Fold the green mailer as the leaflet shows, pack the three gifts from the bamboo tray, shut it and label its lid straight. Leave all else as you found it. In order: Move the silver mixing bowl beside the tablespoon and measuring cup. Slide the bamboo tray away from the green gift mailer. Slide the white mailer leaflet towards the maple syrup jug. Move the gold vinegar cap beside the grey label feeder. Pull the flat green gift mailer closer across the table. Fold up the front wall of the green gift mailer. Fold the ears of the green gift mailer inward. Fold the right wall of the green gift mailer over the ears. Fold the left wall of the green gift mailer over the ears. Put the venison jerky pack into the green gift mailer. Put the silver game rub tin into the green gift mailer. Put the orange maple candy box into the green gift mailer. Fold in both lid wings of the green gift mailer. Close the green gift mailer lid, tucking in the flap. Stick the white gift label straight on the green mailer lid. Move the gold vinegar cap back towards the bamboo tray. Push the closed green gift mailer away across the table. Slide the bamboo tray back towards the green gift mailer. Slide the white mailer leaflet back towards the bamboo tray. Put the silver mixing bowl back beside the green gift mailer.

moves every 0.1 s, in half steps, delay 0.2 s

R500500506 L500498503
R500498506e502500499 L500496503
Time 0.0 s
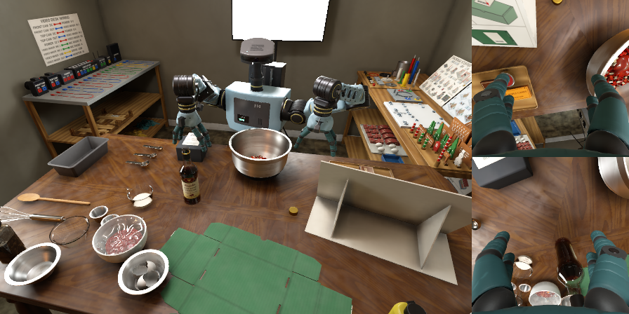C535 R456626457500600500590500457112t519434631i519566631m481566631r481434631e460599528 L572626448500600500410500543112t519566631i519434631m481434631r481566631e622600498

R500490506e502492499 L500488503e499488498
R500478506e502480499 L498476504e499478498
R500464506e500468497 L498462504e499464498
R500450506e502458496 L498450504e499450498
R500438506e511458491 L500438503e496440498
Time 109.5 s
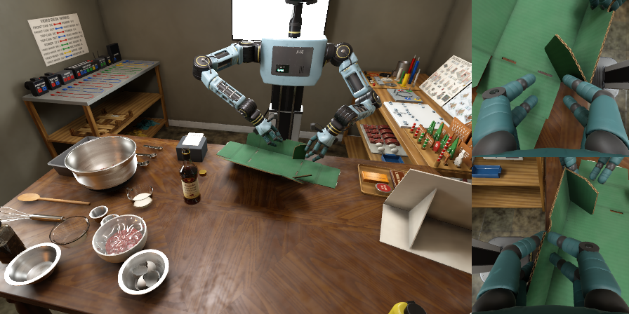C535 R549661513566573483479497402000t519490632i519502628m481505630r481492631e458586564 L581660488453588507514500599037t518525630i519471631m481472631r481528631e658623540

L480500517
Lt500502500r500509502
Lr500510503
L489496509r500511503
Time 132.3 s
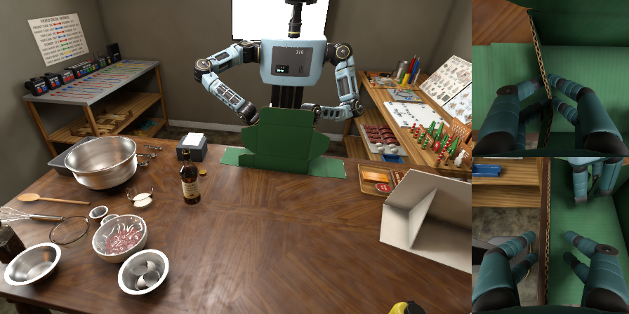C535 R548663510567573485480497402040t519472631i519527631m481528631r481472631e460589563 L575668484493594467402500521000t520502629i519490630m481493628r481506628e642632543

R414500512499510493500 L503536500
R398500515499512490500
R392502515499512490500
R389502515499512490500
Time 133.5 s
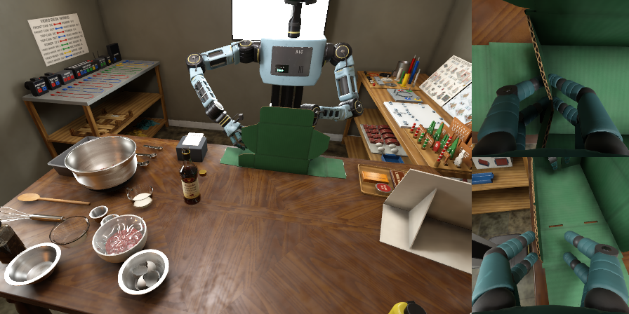C535 R511662514569568475467499406040t519472631i519528631m481528631r481472631e447588588 L575668484493594466402500521000t520502629i519490629m481494628r481506628e641632543

R567490428512492539500t500502500
R584490442510492536500
R597492466510492533500t500503500e557468403
R599494487507492530500
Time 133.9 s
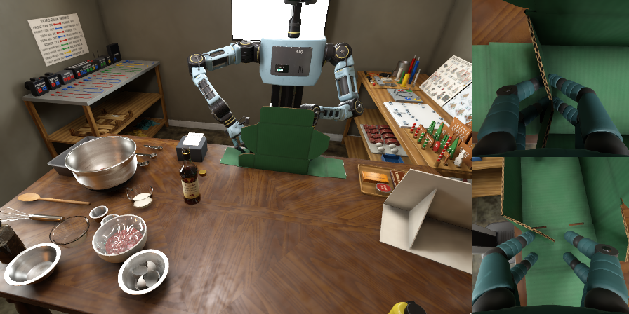C535 R514661503555582483470500405041t518470631i519528631m481528631r481472631e452586574 L575668484493594466402500521000t520502629i519490629m481494628r481506628e642632543

R582496501505494525500
R552498503503496516500
Rt500499500
Rt500498500
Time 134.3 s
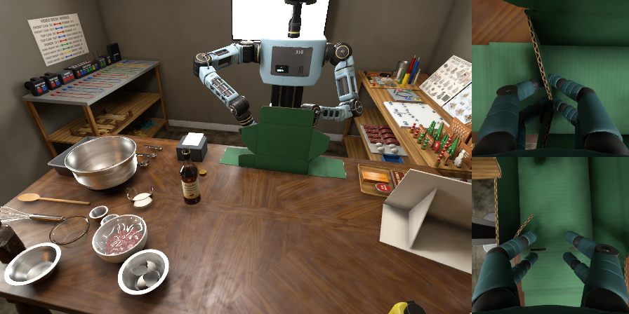C535 R527660500542590489474500403038t518474631i519528631m481528631r481472631e461582560 L575668484493594466402500521000t520502629i519490629m481494628r481506628e641632543

hold
Rt500498500r500499500
R499474498t500498500
R490434501
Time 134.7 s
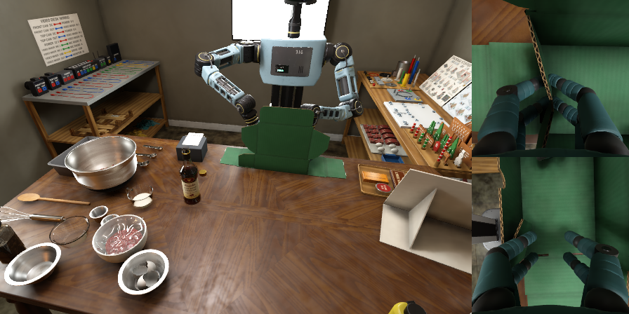C535 R530660500538592490475500403038t518473631i519528631m481528631r481473631e462581558 L575668484493594466402500521000t520502629i519490629m481494628r481506628e642632543

R453420506496504483500
R402432511489510462500
R362468504485514445500e422524634
R339502486483516439500e441542623
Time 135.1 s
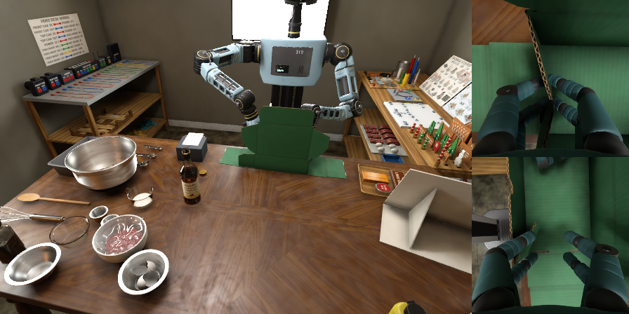C535 R529653501540591489475499403040t518472631i519528631m481528631r481472631e460578561 L575668484492594466402500521000t520502629i519490629m481494628r481507628e641632543

R341534456482514445500
R354560429484510456500t500501500
R394570411487508469500
R443570407
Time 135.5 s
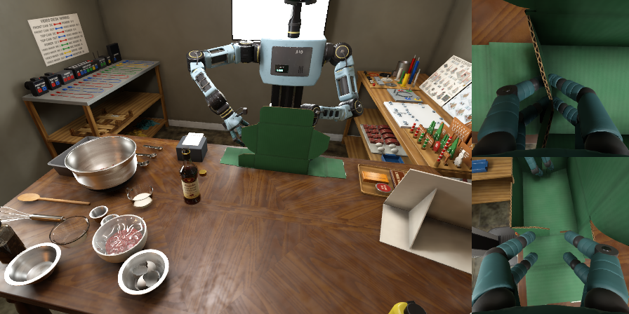C535 R508649500563575480468501405040t518471631i519528631m481528631r481472631e450583578 L575668484493594466402500521000t520502629i519490629m481494628r481506628e642632543

R498558420495504491500
R545546441
R561528483500502506500e513504478
R559514524503500516500
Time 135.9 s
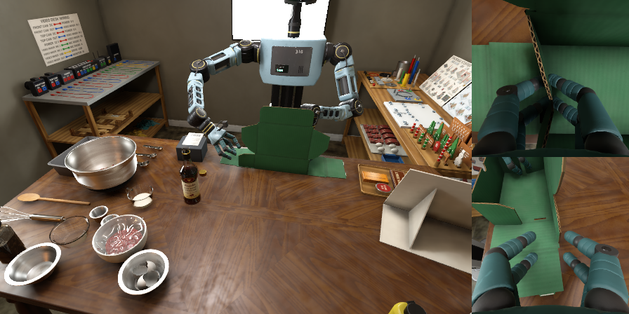C535 R496659487572565475466501406039t518472631i519528631m481528631r481472631e456593571 L575668484493594466402500521000t520502629i519490629m481494628r481506628e642632543

R554500554508498528500
R554494567512496537500
R566490560514494538500
R580490542514492538500
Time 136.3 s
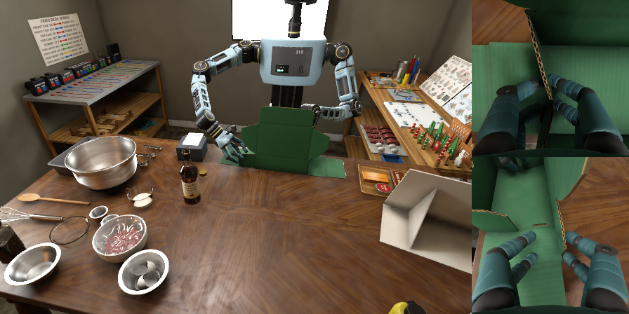C535 R504662488568569475466500406039t518472631i519528631m481528631r481472631e456592569 L575668484493594466402500521000t520502629i519490629m481494628r481506628e641632543

R590492521514490535500
R594492497511490532500i500498500e546456424
R592494472510490531500
R592496451509488529500i500495500
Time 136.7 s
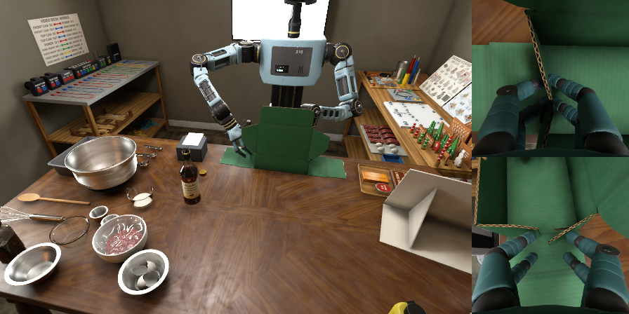C535 R514661496554583482469499405042t518472631i519530631m481528631r481472631e455584568 L575668484493594466402500521000t520502629i519490629m481494628r481506628e642632543

R570498449507490523500t500499500
R540498464i500498500
hold
hold
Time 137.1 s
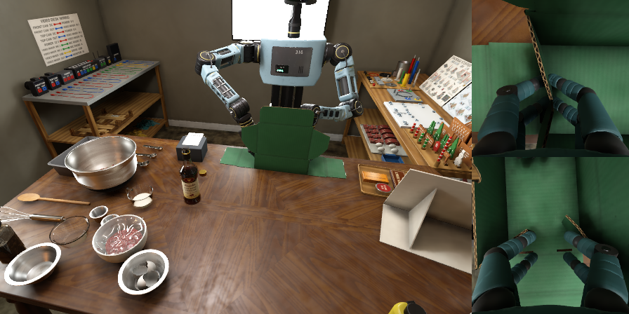C535 R527660492541590489474500403038t518472631i519526631m481528631r481472631e465579555 L575668484493594466402500521000t520503629i519491629m481494628r481506628e641632543

Ri500503500
Ri500504500
R500478497i500505501
R494444505i500506501
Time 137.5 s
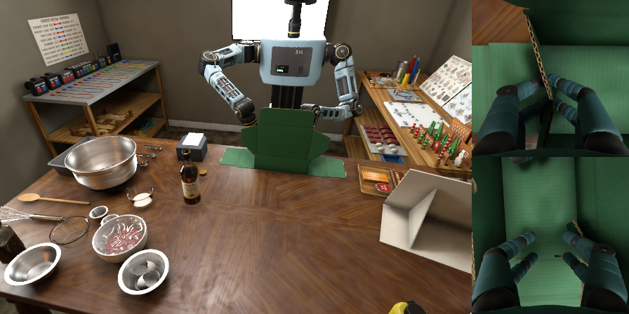C535 R529660490539592489475499403036t518472631i519524631m481528631r481472631e468579553 L575668484493594466402500521000t520502629i519490629m481494628r481506628e641632543

R474422519499502493500m500501500
R452416533497508484500i500505500
R429426546494514474500i500502500e417486604
R413438555491518468500i500499500e414498627
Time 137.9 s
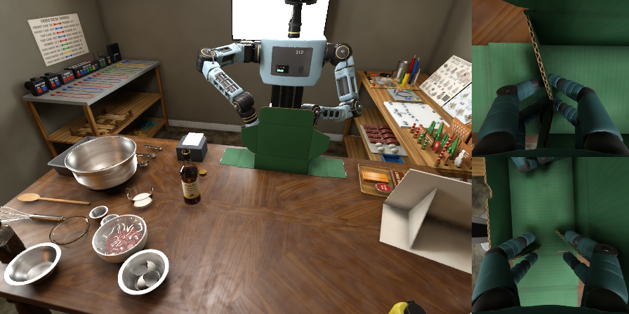C535 R527652492540591489474499403041t518472631i519529632m481528631r481472631e465576555 L575668484492594466402500521000t520503629i519491629m481494628r481506628e641632543

R425456547493514470500e430504616
R451476528
R478490511498504488500
L504536499
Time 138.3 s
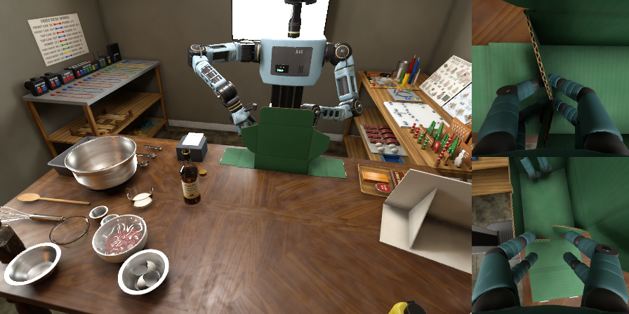C535 R516642500551584481467499406041t518472631i519529631m481528631r481472631e453574571 L575668484493594466402500521000t520502629i519490629m481494628r481506628e641632543

hold
hold
R500502497
Re498516504 Le501504507
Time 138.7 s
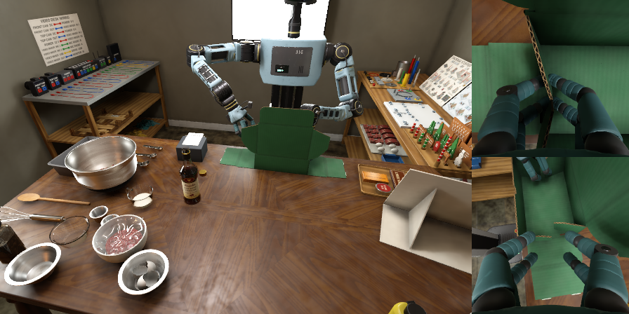C535 R514641501554582480465500406041t518472631i519528631m481528631r481472631e450575576 L575668484493594466402500521000t520502629i519490629m481494628r481506628e641632543

Re496536508 Le501504507
Re498558513
Re499566514
Re503572513
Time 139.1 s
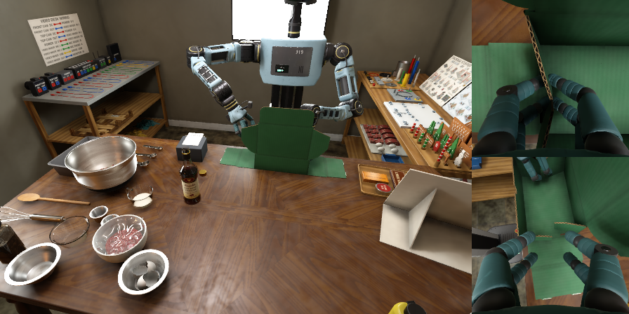C535 R514641501554582480466500406041t518472631i519528631m481528631r481472631e450577577 L575668484493594466402500521000t520502629i519490629m481494628r481506628e641632543

Re506574516
Re510576515
Re514578514
Re520582512
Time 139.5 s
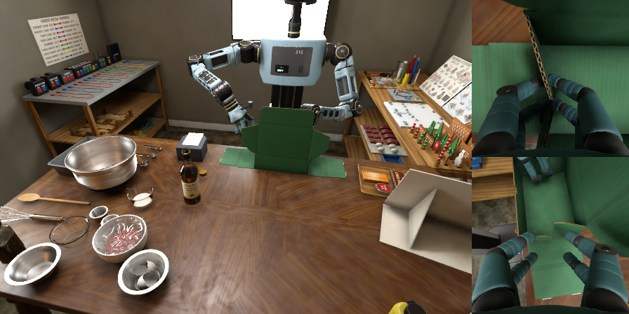C535 R514641501554582480466500406041t518472631i519528631m481528631r481472631e450587579 L575668484493594466402500521000t520502629i519490629m481494628r481506628e641632543

R500502494e527586511
Re535590510
Re545594507
R500502494e555598503
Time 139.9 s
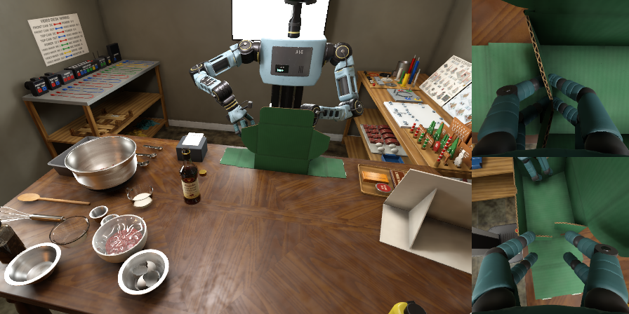C535 R514641501554582480466500406041t518472631i519528631m481528631r481472631e453599581 L575668484493594466402500521000t520502629i519490629m481494628r481506628e641632543

Re562594503
Re550570500
hold
R502502496
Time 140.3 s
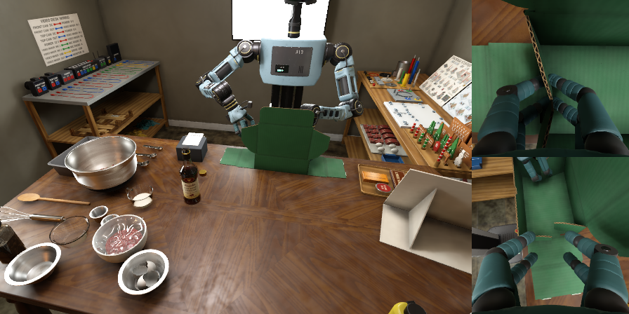C535 R514641501554581480466500406041t518472631i519528631m481528631r481472631e460614582 L575668484493594466402500521000t520502629i519490629m481494628r481506628e641632543

hold
hold
hold
R541500518495492491500t500505500i500495499m500495500r500505500
R580498540489484481500
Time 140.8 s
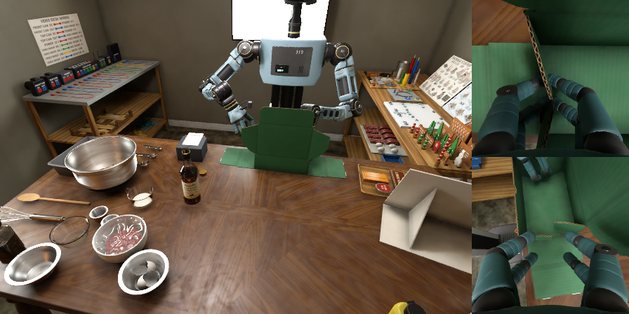C535 R514641501554582480465500406041t518472631i519528631m481528631r481472631e464619582 L575668484493594466402500521000t520502629i519490629m481494628r481506628e641632543

R614498558484478472500i500495500
R624504563484476469500t500505499i500490498m500491498r500509498
R615530547488480473500t501500500i500499500m500499500r500501500
R602558524492486481500t500500501
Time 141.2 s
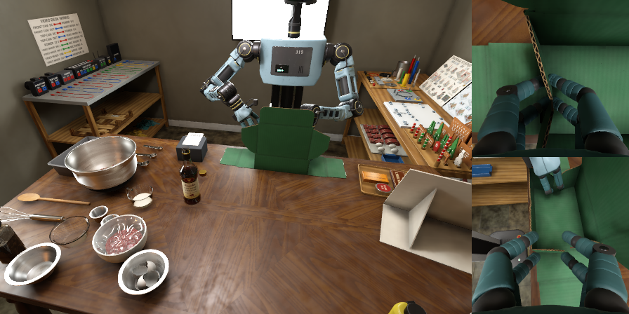C535 R525641507563575480472497404031t518476631i519524631m481524631r481477631e465621585 L575668484493594466402500521000t520502629i519490629m481494628r481506628e641632543

R582576504t500499501
R568584490
R557582486
R550574484
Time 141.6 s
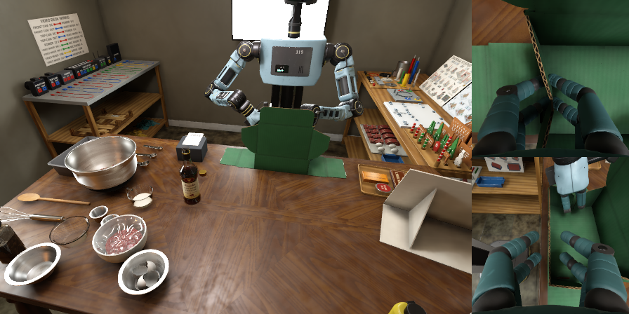C535 R540649512571568481479495402030t519477631i519523631m481523631r481478631e470627589 L575668484493594466402500521000t520502629i519490629m481494628r481506628e641632543

R535552486
R521532490
hold
hold
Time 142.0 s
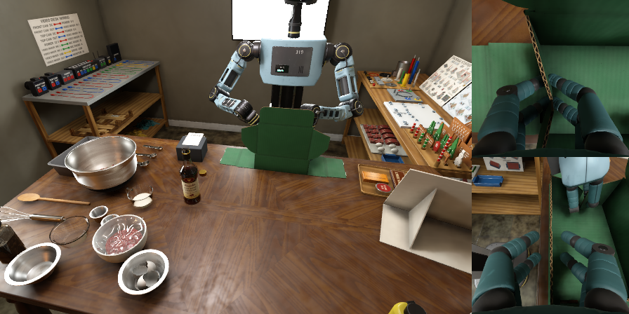C535 R547659510572567482480495402030t519477631i519523631m481523631r481477631e475632588 L575668484493594466402500521000t520502629i519490629m481494628r481506628e641632543

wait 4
R502502493
R502504490
R501504489
hold
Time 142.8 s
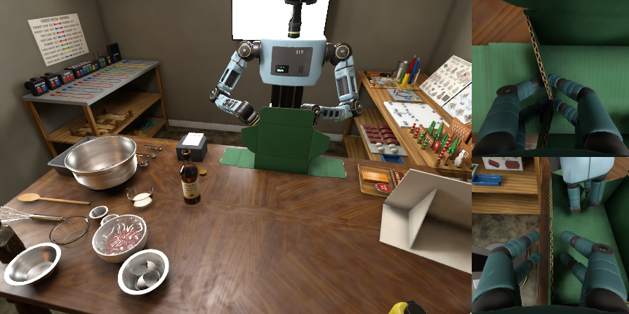C535 R548660510572567481479495402030t519477631i519523631m481523631r481477631e476632588 L575668484493594466402500521000t520502629i519490629m481494628r481506628e641632543

hold
hold
hold
Rt500506499i500496500m500495500r500504500
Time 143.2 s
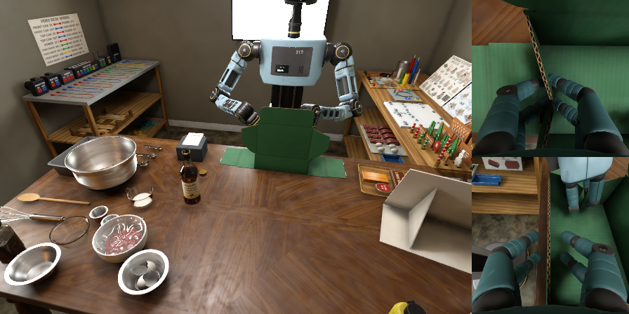C535 R548660509572567481479495402030t519477631i519523631m481523631r481477631e477632588 L575668484493594466402500521000t520502629i519490629m481494628r481506628e641632543

hold
Rt500505500i500496500r500504500
Rt500504500i500496500m500495500r500504500
Rt500504500i500496500m500496500r500504500
Rt500505500i500496500m500496500r500504500
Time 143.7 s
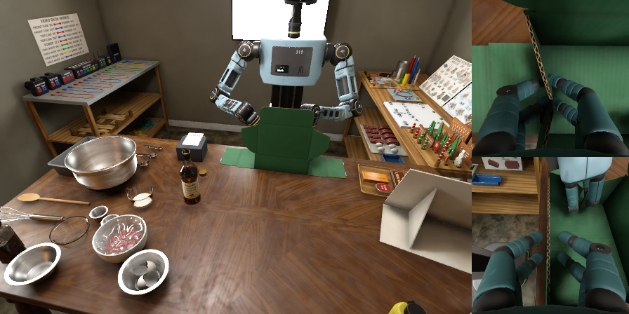C535 R548660509572567481479495402020t519483631i519519631m481518631r481481631e477632588 L575668484493594466402500521000t520502629i519490629m481494628r481506628e641632543

Rt500504500i500496500m500495500r500504500
Rt500504500i500496500r500504500
Rt500504500i500496500m500496500r500504500
Rt500505500i500496500m500495500r500504500
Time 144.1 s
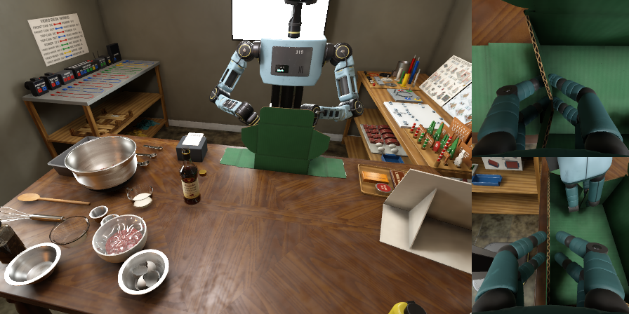C535 R548660509572567481479495402011t519488631i519515631m481513631r481486631e477632588 L575668484493594466402500521000t520502629i519490629m481494628r481506628e641632543

Rt500499500i500496500r500499500
Ri500496500m500495500r500499500
Ri500501500m500495500
Rt500507498i500493497m500493497r500510497
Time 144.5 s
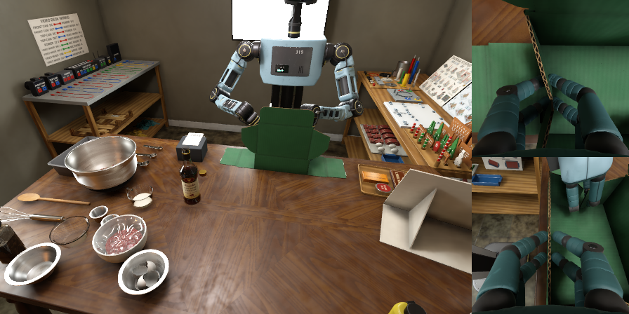C535 R548660510572567481479495402005t519489631i519510631m481508631r481487631e477632588 L575668484493594466402500521000t520502629i519490629m481494628r481506628e641632543

Rt500518492i500479488m500479487r500525487
Rt500526485i500467477m500469476r500536476
Rt500526484i500468476m500467473r500537473
hold
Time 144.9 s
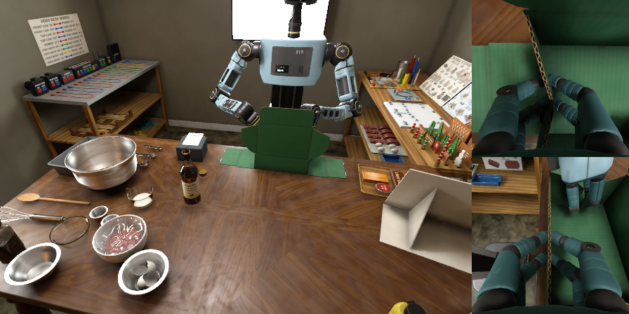C535 R548660510572567481480495402000t519492630i519506629m481504630r481490630e477632588 L575668484493594466402500521000t520502629i519490629m481494628r481506628e641632543

Rt500524485r500535474
hold
L504532499
L504522499
L504512499
L504502499
L504498499
hold
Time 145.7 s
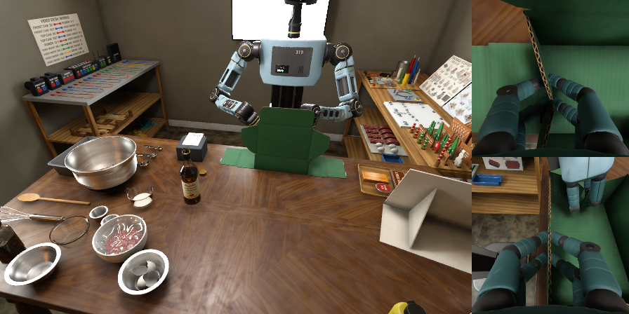C535 R548660509572567482480495402000t519493630i519505629m481503629r481491630e477632588 L575668484493594466402500521000t520502629i519490629m481494628r481507628e641632543

hold
hold
hold
L501502504
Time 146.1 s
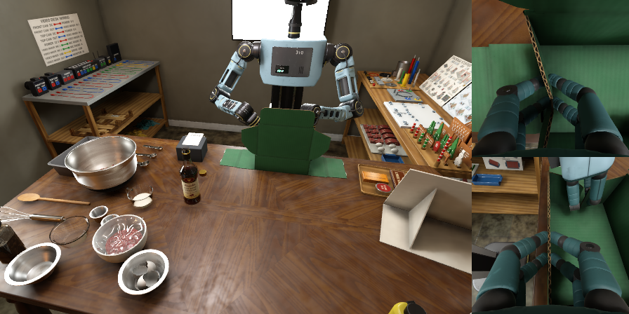C535 R548660509572567482480495402000t519492630i519505629m481503629r481491630e476632588 L575668483493594467402500521000t520503629i519490629m481494628r481507628e641632543

hold
hold
B496500500
B483499501
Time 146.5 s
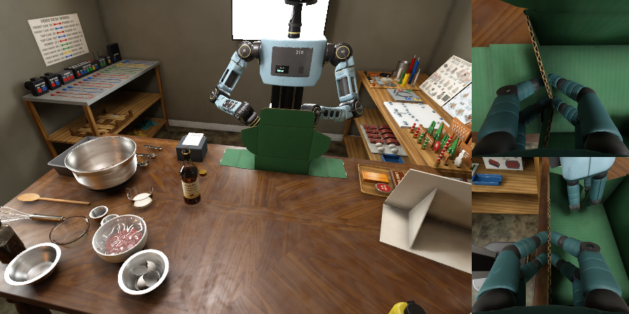C535 R548660509572567482480495402000t519492630i519505629m481503629r481491630e476632588 L575668483493594467402500521000t520502629i519490629m481494628r481507628e641632543

B468499501
B459498502
Rm500468474r500534476 B460498501
Rm500467473 B471499501
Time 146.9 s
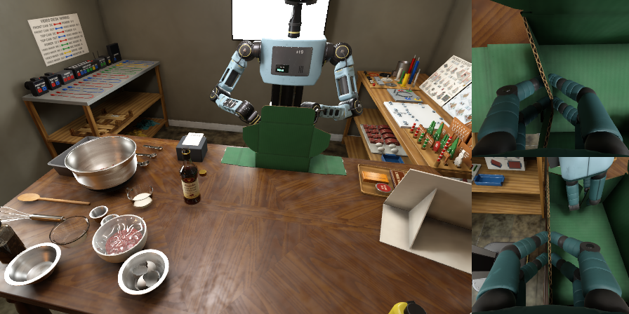C535 R549660516572567482480495402000t519492630i519505629m481504630r481492630e477632594 L576668491493594467402500520000t520503629i519490629m481494628r481506628e643632549

hold
hold
hold
R502504493
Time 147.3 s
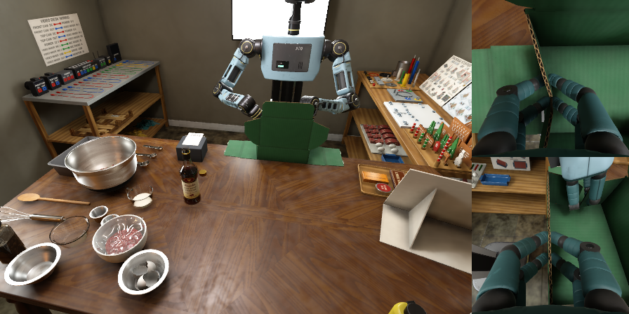C535 R551660528572567482480495402000t519492630i519505629m481504630r481491630e479632605 L579667503493594467402500520000t520502629i519490630m481494628r481506628e644632561

L502500509
hold
hold
hold
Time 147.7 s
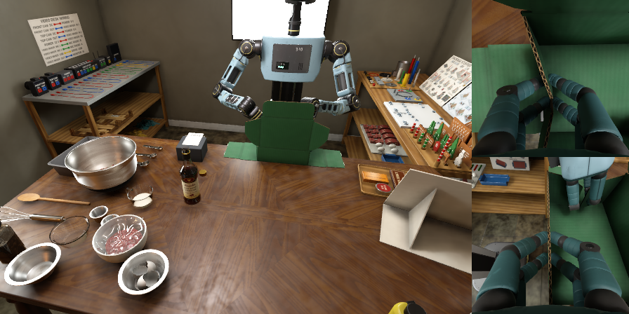C535 R551660526572567482481495402000t519492630i519505629m481504630r481492630e479632605 L579668502493594467402500520000t520502629i519490630m481494628r481506628e645632561

hold
R501500502500500500500 L501500502500500500500
hold
hold
hold
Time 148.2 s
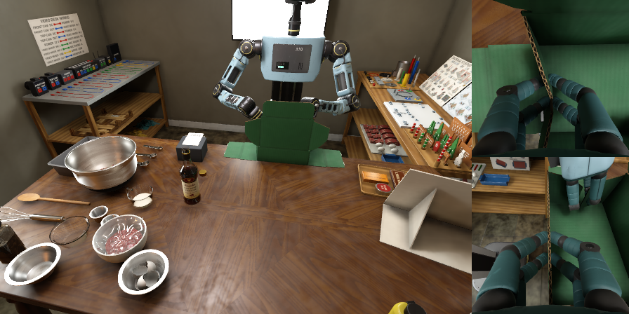C535 R551660527572567482481495402000t519492630i519505629m481504630r481492630e479632605 L579668502493594467402500520000t520502629i519490630m481494628r481506628e645632561

R501500502500500500500
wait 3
Rt500521488i500474481m500471478r500529481 L500498500t499477484i500535474
Rt500509496i500488494m500487493r500513494
R500498500t500499500i500501500m500502500r500498500 L498496501
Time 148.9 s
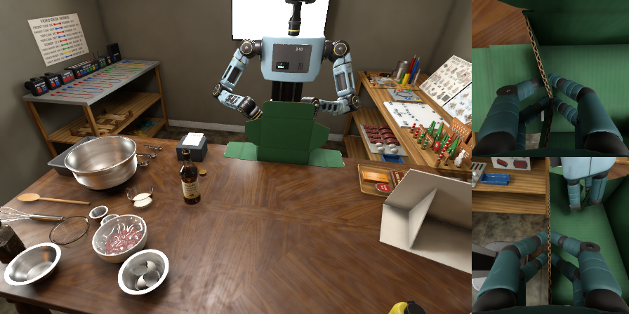C535 R551660527572567483482494402000t519492630i519505629m481504630r481492630e479632605 L579668502494594467402500520000t520502629i519490630m481494628r481506628e645632561

Rt500497500i500504500m500504500r500496500
Rt500495500i500505500m500505500r500495500 L500500503
R498494501t500486500i500517501m500518500r500485500 L500502503
R481470505t500477500i500522502m500524501r500481501 L501508502
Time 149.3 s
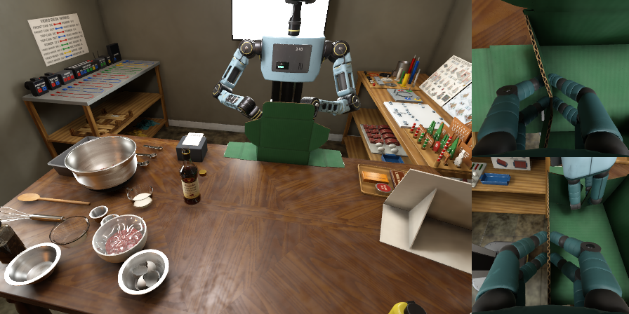C535 R551660527572567483481494402001t519489630i519506629m481506630r481489630e479632605 L579667501494594467402500520000t520502629i519490630m481494628r481506628e645632561

R457442510t500483500i500519502m500520501 L501514502
R429424515500504497500t500492500i500512501 L501520502
R408424518500510494500 L501524502
R383450525499526490500 L501526502
